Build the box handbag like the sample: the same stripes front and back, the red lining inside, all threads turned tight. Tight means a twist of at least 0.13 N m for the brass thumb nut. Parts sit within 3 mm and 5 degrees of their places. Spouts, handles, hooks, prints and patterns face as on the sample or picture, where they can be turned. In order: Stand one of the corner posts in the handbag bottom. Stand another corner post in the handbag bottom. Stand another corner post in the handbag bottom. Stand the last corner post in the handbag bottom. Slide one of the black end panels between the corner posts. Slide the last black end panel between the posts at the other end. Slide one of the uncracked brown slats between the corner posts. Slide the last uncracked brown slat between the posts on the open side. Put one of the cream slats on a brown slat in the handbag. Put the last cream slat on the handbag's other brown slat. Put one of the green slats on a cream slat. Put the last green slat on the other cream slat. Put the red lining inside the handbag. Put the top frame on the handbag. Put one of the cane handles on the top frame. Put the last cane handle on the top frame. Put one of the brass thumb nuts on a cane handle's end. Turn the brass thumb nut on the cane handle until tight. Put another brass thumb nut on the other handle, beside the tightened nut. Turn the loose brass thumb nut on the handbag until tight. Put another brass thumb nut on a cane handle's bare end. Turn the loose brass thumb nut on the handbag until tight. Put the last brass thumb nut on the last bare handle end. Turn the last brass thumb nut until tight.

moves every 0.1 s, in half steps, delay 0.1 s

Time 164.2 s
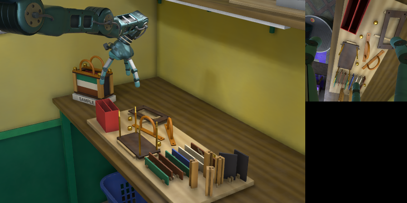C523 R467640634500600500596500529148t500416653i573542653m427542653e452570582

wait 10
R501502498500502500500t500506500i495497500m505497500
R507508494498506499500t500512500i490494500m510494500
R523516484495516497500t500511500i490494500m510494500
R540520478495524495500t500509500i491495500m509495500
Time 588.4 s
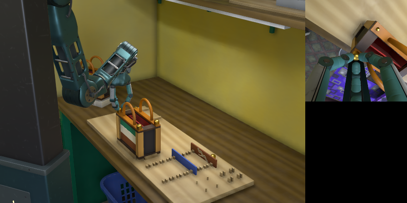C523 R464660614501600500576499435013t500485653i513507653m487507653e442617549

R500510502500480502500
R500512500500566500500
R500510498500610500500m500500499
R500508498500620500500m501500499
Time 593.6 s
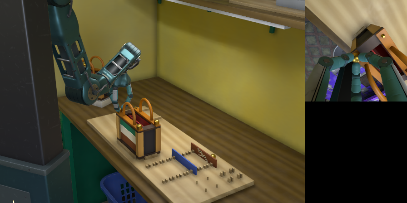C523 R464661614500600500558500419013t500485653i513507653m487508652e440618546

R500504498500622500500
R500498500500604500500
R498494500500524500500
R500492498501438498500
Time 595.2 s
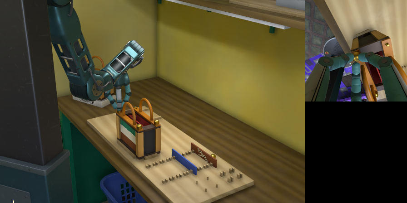C523 R464661614500600500589500455012t500485653i512507652m487507652e444616552

R501512498500606500500
R500508498500618500500
R500506498500620498500
R500502498500618498500i501500501m500500501
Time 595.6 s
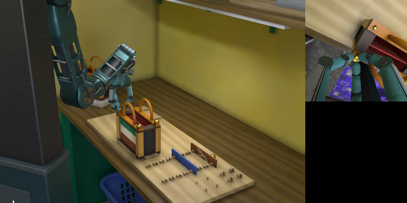C523 R464661614500600499528499404013t500485653i512507652m487507652e437619542

R500496500500566500500
R500492498500474500500
R500494498500408500500
R500496500502386500500
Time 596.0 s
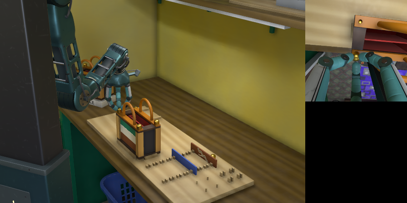C523 R464660614500600499531499405013t500485653i513508653m487508653e437619543

R500500502502382501500
R503506503500382500500
R501510504500434500500
R500512502500526500500
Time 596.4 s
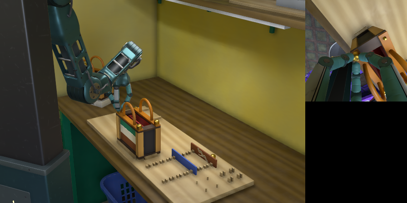C523 R464661614500600500587500450013t500486652i513508653m487508653e444617551

R500510498498594500500i499500499m501500499
R500508498500618500500
R500506498500622500500
R500500498500622500500
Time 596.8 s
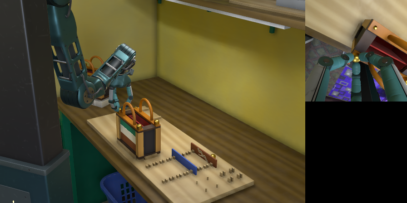C523 R464661614500600499529499404014t500485653i514508653m487507652e437619543

R500496500502568500500
R500492500502476500500
R500492500500410500500i498499499
R502494500500386500500i499499500
